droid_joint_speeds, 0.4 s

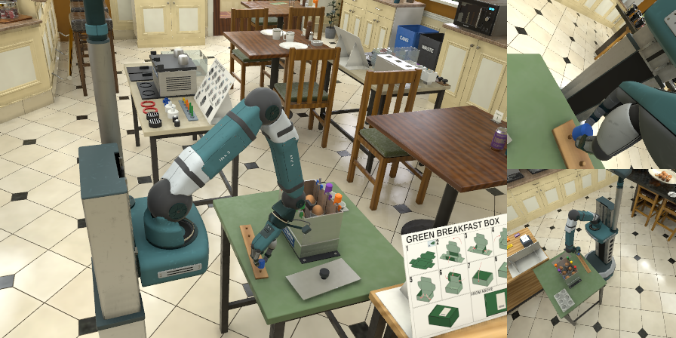R joints -10 45 119 54 170, 347 44 56, -3 10 -99, -95 -31 0, 9, tips 15 29 124, 16 60 125, 7 44 65. Torso joints 677. Base. Camera -90 -942 1033, 32 80 -51, 94 -34 5

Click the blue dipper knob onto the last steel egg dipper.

[-0.01, -0.62, 0.12, 0.47, -0.07, 1.00, 0.000, 0.000, 0.000, 0.000, 0.000, 0.000, 0.000, 0.003, -0.002, 0.000, 0.000, 0.000, 0.000]
